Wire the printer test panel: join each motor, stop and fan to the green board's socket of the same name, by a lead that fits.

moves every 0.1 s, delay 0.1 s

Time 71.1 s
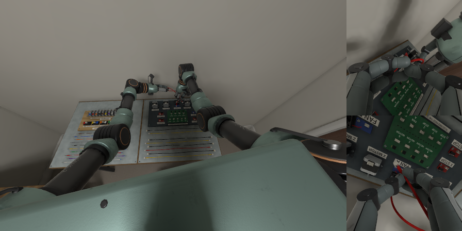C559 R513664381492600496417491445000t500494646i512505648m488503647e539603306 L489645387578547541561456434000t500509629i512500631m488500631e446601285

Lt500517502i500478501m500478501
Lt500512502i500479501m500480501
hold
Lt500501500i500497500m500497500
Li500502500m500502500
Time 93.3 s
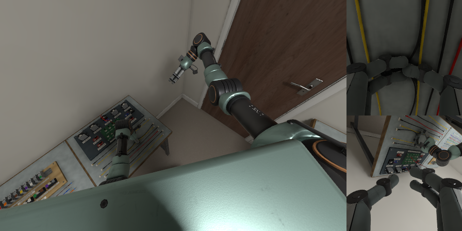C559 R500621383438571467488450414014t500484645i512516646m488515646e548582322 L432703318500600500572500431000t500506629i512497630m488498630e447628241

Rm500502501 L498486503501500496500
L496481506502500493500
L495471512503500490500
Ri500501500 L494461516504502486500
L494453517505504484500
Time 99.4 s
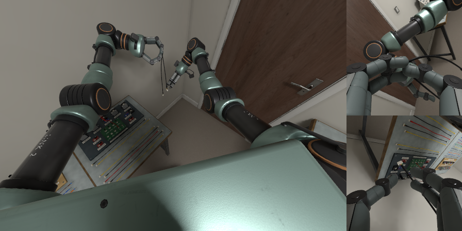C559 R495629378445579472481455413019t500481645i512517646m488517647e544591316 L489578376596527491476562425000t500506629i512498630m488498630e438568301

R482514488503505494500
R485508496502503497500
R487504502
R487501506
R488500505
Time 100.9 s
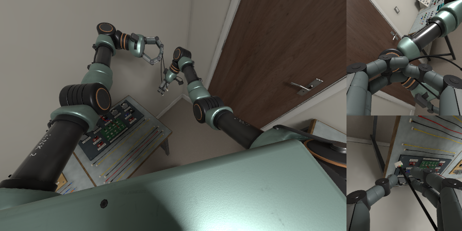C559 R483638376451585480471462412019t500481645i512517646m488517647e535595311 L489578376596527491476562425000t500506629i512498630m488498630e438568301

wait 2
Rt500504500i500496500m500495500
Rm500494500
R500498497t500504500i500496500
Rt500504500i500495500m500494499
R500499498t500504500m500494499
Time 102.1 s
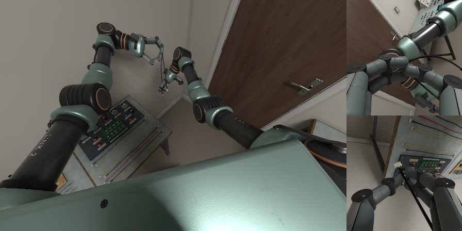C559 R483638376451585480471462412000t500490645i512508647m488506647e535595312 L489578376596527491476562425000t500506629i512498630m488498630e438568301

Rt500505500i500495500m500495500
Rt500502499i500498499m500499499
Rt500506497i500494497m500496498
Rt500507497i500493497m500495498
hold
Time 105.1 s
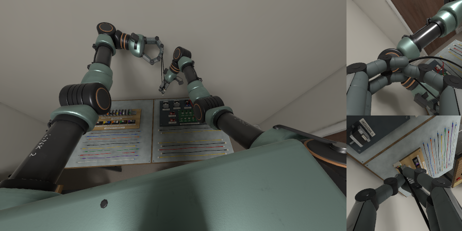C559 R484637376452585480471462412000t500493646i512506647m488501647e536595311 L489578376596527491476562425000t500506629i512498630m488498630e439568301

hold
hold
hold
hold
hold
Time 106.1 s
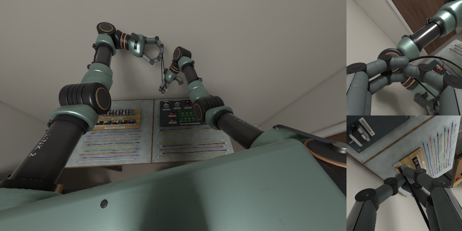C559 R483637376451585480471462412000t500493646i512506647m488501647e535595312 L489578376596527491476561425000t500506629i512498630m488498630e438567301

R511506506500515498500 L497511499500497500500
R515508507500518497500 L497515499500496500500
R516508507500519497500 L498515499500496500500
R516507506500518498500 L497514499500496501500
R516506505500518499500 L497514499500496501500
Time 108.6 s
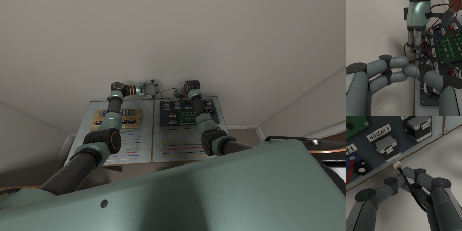C559 R510668391473584546411460521000t500493646i512506647m488501647e545620286 L476641381586533538512560421000t500506629i512497630m488498630e437605281

R500514498 L496518498500495501500
R500504499
hold
hold
hold
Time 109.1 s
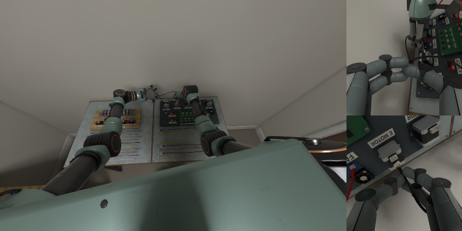C559 R510674391474584547411460522000t500493646i512506647m488501647e544620286 L474649381583534544516561422000t500506629i512497630m488498630e436607279

hold
hold
R500498500
L501498498
hold
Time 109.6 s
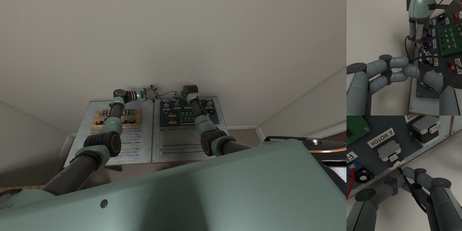C559 R509674391474584547411460522000t500493646i512506647m488501647e544620286 L474649381583534544516561422000t500506629i512497630m488498630e436607279

hold
hold
R500500498500505500500
R500501497501510500500
R498501496501512501500
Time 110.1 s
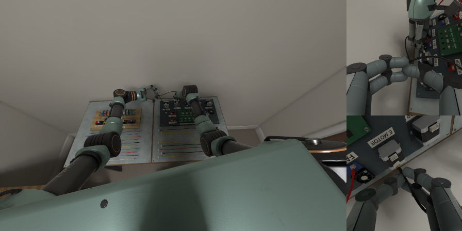C559 R510674391476584548412460526000t500493646i512506647m488501647e544620286 L474649381583534544516561422000t500506629i512497630m488498630e436607279

R499500497501511501500
R499501497501511500500
R500501497501511500500
R500500498500507500500
hold
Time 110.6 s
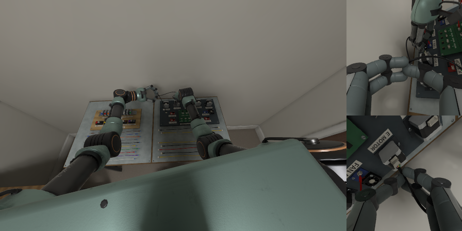C559 R509675390486583554419459542000t500493646i512506647m488501647e540621282 L474649381583534544516561422000t500506629i512497630m488498630e437607279

hold
hold
R500501499501501500500
R500503499501502500500
R500505499
R501504499
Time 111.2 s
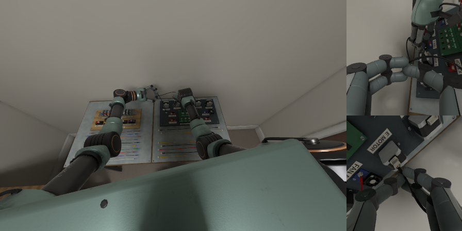C559 R509676391487583554420459544000t500493646i512506647m488501647e539621282 L474649381583534544516561422000t500506629i512497630m488498630e436607279

R501503499
R501503498
hold
R501502498500500500500
hold
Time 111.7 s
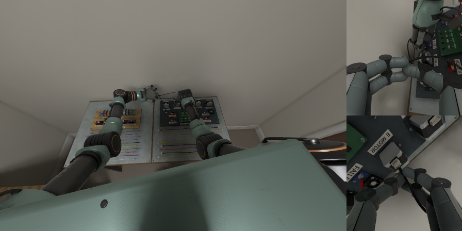C559 R509677391487583555420458544000t500493646i512506647m488501647e539621283 L474649382583534544516561422000t500506629i512497630m488498630e436607280

hold
R500498499
R500496499
R500496499
R501497499
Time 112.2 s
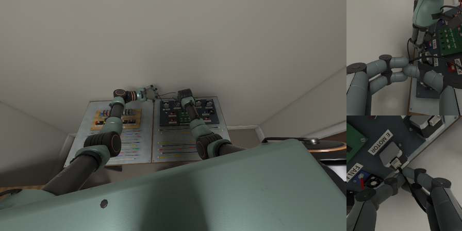C559 R509677391487583554420459544000t500493646i512506647m488501647e539621282 L474649381583534544516561422000t500506629i512497630m488498630e436607279

R501500499 L500498498
R501501499
R500502499
R500503498
hold
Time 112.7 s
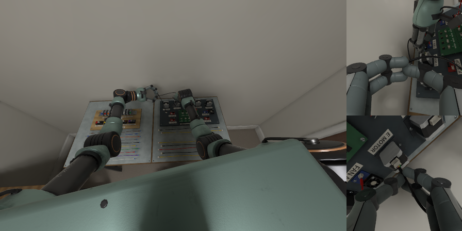C559 R509677391487583555420458544000t500493646i512506647m488501647e539621282 L474649382583534544516561422000t500506629i512497630m488498630e436607280

R501502498
hold
hold
R501503498t500510495i500490496m500493496
R501504498t500515492i500486493m500489494
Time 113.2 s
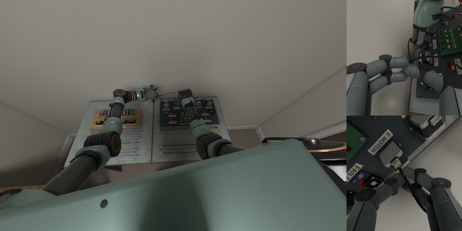C559 R510677391487583555420458544000t500493646i512506647m488501647e540621282 L474649382583534544516561422000t500506629i512497630m488498630e436607280

R502505497t500517491i500485493m500488494
R502506497
R502507497
R502508497m500489494
hold
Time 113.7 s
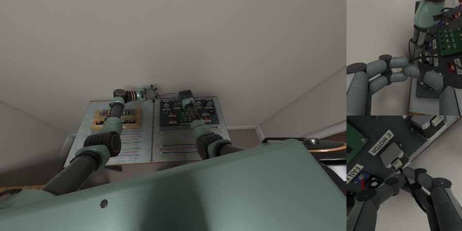C559 R510678391487582555421458544000t500495645i512506647m488500646e540621283 L474649382583534544516561422000t500506629i512497630m488498630e436607280

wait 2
Rt500519489i500481491m500486492
Rt500520489m500485492
R502508497i500480490
R502510497t500519489
R502511496
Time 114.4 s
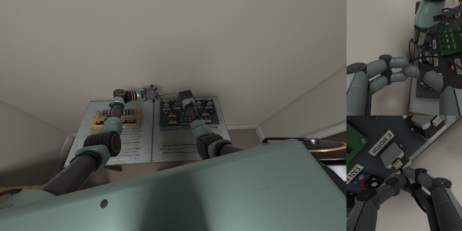C559 R510679391486582555421457544000t500496644i512506647m488500646e540621283 L474649382583534544516561422000t500506629i512497630m488498630e436607280

R502511496
R502510497
hold
hold
R501504497t500515491i500482492m500488493
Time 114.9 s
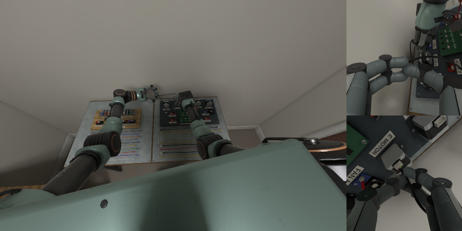C559 R510680391486582556421457544000t500497644i512507647m488500646e540621283 L474649382583534544516561422000t500506629i512497630m488498630e436607280

R501499498t500513493i500484493m500490494
R500497499t500511494i500486494m500491495
R500495500t500510495i500487495m500492496
Rt500509496i500488495m500492497
Rt500509496m500493497
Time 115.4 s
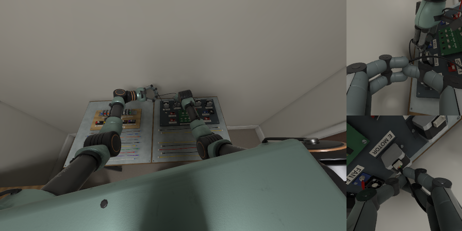C559 R510679390487583554420459544000t500496644i512506647m488500646e540621282 L474649382583534544516561422000t500506629i512497630m488498630e436607279

Rt500509496i500490495
Rt500509496
Rt500506497i500492497m500496498
hold
R501496498
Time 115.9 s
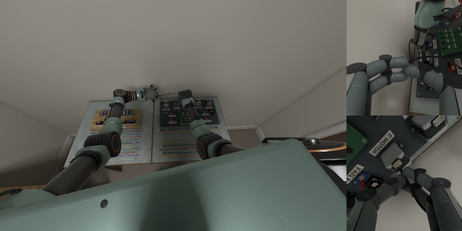C559 R510679390487583554420459544000t500495645i512506647m488500646e540621282 L474649381583534544516561422000t500506629i512497630m488498630e437607279

Rt500506497i500493497
Rt500505498i500494497m500497499
Rt500504498i500495497
hold
Rm500497499
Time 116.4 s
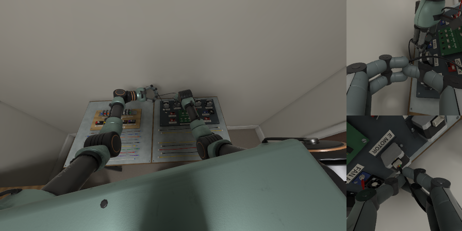C559 R510678390487583554420459544000t500494645i512505647m488501647e540621281 L474649381583534544516561422000t500506629i512497630m488498630e437607279

Rt500503498i500496498m500499499
Rt500497499i500502499m500506500
Rt500490500i500509499m500514500
Rt500489500i500512499m500516500
Rt500490500i500512499m500515500
Rt500495500i500506500m500512500
Rm500508500
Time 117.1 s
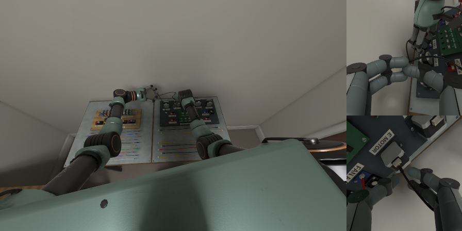C559 R510678390487583555420458544014t500483645i512515646m488514646e540621282 L474649381583534544516561422000t500506629i512497630m488498630e436607279

Rm500505500
hold
Rm500501500
Rm500499500
hold
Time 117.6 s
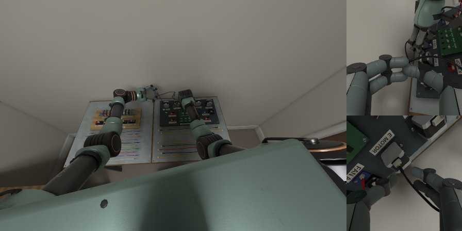C559 R510678390487583554420459544021t500481645i512517646m488522646e540621282 L474649381583534544516561422000t500506629i512497630m488498630e436607279

R498497496500497500500m500497500
R493495491500492500500m500497501
R490493486500488500500m500497501
R489492484500486500500
R490488485500485500500
R491481487500483500500
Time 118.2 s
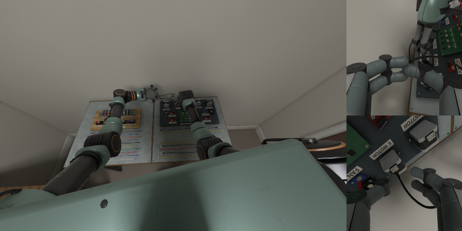C559 R506676386479583552415459532019t500481645i512517646m488518647e540622278 L474649381583534544516561422000t500506629i512497630m488498630e436607279

R494476490500481500500 L501498499498500499500
R496475493500480500500 L502497499496499499500
R500480496499482500500 L504496500493498498500
R504488499498484500500 L506495500490496496500
R506493500498486500500 L507494501488495495500
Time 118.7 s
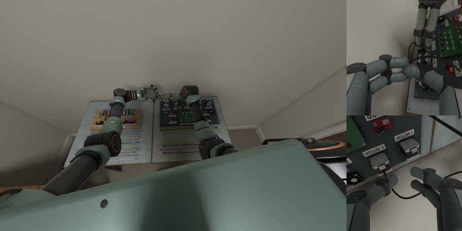C559 R503666381464583543409459504019t500481645i512517646m488518647e543623279 L474648382583535543518556419000t500506629i512497630m488498630e437607280

R507496500498487500500 L507494501487495495500
R507495501499487500500 L506494501487495495500
R508495501499488500500 L506494500487495495500
R509494501499488501500 L506494500487495495500
R509493500499488501500 L506494500487495495500
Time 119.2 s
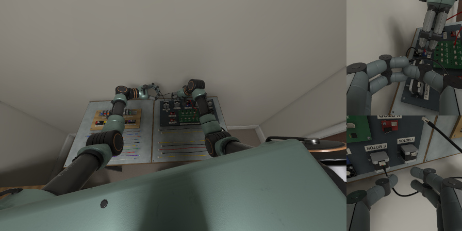C559 R506663382456584531410459483019t500481645i512517646m488518647e550621286 L478646383582537542530534411000t500506629i512498630m488498630e439606280

R510492501500488501500 L506493501487494495500
R509491501500488502500 L506494501487494496500
R510491501500489502500 L505494500487494496500
R510489501500489502500 L505494500487494495500
R510488500501489503500 L506494500487494495500
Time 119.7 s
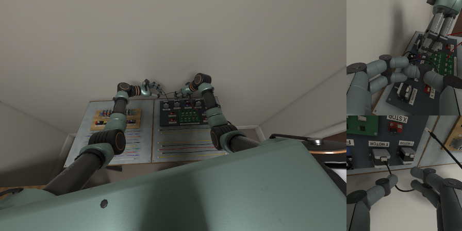C559 R511659382448583520417457465019t500481645i512517646m488518647e556618292 L480644384581541542541510409000t500506629i512498630m488498630e441605281

R511487501501489503500 L506493501488494495500
R511487500501489503500 L505493501488494496500
R511485501502489504500 L505493501488494496500
R512485500502489505500 L505494500488493496500
R512483501503489505500 L505494500488493495500
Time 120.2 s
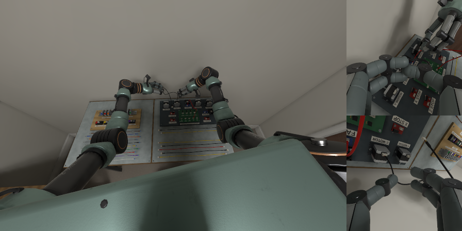C559 R516653383440580510428453448019t500481645i512517646m488518647e562614298 L483641385580543541551486415000t500506629i512498630m488498630e443604282

R513483501503490505500 L504494500487493495500
R512482500503490505500 L504493501488493495500
R513481500503490505500 L504492501488493496500
R513479500504490505500 L504493501488493496500
R510484500503493505500 L503494500491494496500
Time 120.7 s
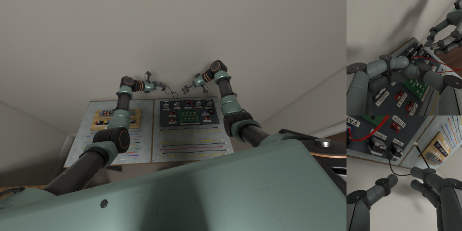C559 R523645384432574502444450434019t500481645i512517646m488518647e569609303 L486639386579546541559464428000t500506629i512498630m488498630e445604283

R505491499502496503500
hold
L499498498500500500500
hold
hold
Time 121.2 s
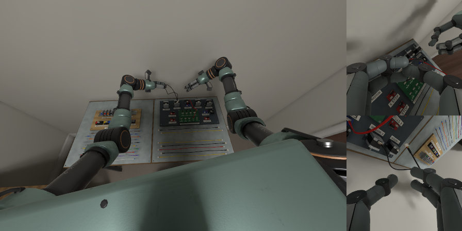C559 R525641384429570500451450429019t500481645i512517646m488518647e571606304 L487638387578547541561456434000t500506629i512498630m488498630e446603283

hold
hold
R499500498 L499499498
hold
hold
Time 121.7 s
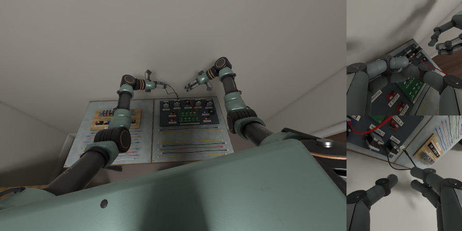C559 R525641384429570500451450429019t500481645i512517646m488518647e571607304 L487638387578547541561456434000t500506629i512498630m488498630e446603283

hold
hold
hold
hold
hold
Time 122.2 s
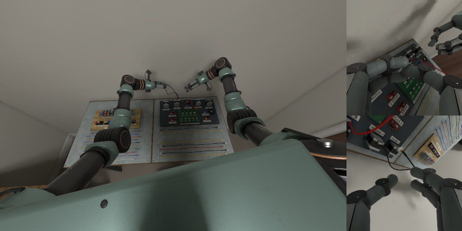C559 R525641384429570500451450429019t500481645i512517646m488518647e571607304 L486638387578547541561456434000t500506629i512498630m488498630e446603283

hold
hold
hold
hold
R491509495498500493500t500498500i500502500m500502499
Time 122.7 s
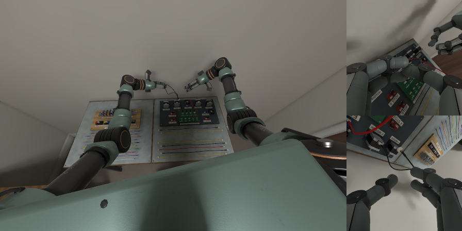C559 R525641384429570500451450429019t500481645i512517646m488518647e571607304 L486638387578547541561456434000t500506629i512498630m488498630e446603283

R483519491496501486500
R478522489495501482500t500498500
R479520489496502482500
R482515490497502483500
R484513490497503482500
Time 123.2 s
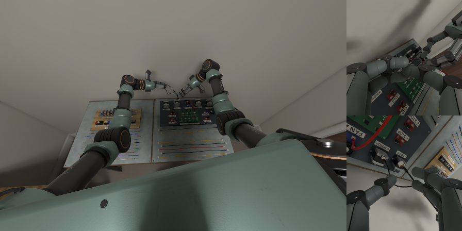C559 R518651380449586496438459433023t500479645i512519646m488519646e560609304 L487638387578547541561456434000t500506629i512498630m488498630e446603283

R485509491498504482500
R485507492499505482500
R485504495500505483500
R486502499501505485500
R488503504501503490500
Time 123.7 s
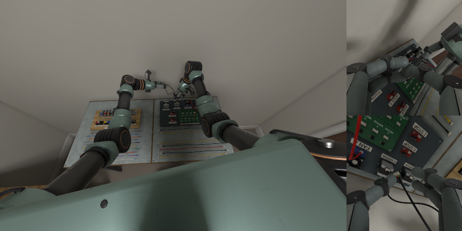C559 R510655377476597496423479439023t500479645i512519646m488519646e545609302 L487638387578547541561456434000t500506629i512498630m488498630e446603283

R491504509
R493505511
R494504510
R496502505
R498500501
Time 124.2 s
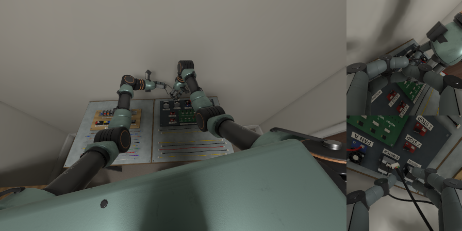C559 R506658382482598497421484440023t500479645i512519646m488519646e538603306 L486638387578547541561456434000t500506629i512498630m488498630e446603282

hold
hold
hold
R501499499
hold
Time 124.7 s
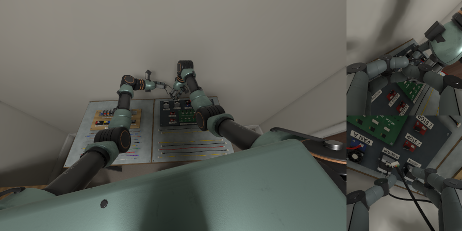C559 R506658382482598497421484440023t500479645i512519646m488519646e538603307 L487638387578547541561456434000t500506629i512498630m488498630e446604283

R502499500
hold
hold
hold
R501498498
R502497498t500504500i500497500m500497500
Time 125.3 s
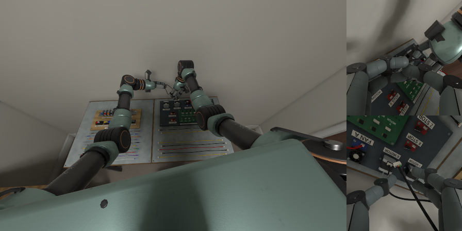C559 R506658383482598497421484440023t500479645i512519646m488519646e538602307 L487638387578547541561456434000t500506629i512498630m488498630e446603283

Rt500505500i500496500m500496500
hold
Rt500505500i500496500m500496500
Rt500505500i500496500m500496500
Ri500496500m500496500
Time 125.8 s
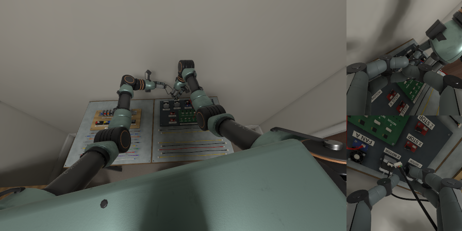C559 R507658383482598497421484440014t500484645i512516646m488516646e539603307 L487638387578547541561456434000t500506629i512498630m488498630e446603283

Rt500505500i500496500m500496500
Rt500505500i500496500m500496500
Ri500496500m500496500
Rt500505500i500496500m500496500
Ri500496500m500496500
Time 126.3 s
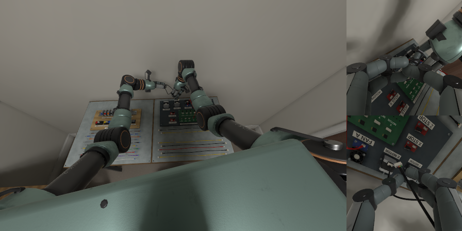C559 R507658383482598497421484440002t500491645i512510646m488510646e539603307 L487638387578547541561456434000t500506629i512498630m488498630e446603283

Rt500505500i500496500m500496500
Rt500505500i500495500m500496500
Rt500505500i500494500m500496501
Ri500493499m500495500
Ri500497499m500494500
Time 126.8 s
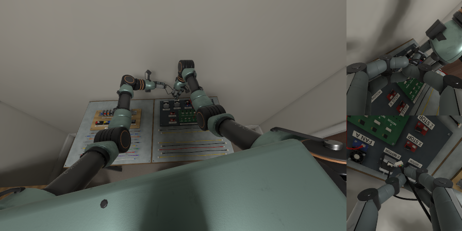C559 R507658383482598497421484440000t500495647i512508648m488506647e539603307 L487638387578547541561456434000t500506629i512498630m488498630e446603283

Rt500507497i500494497m500496498
Rt500510495i500491496m500495497
hold
R500498498t500508497i500492497m500496498
Rt500507498i500493498m500497499
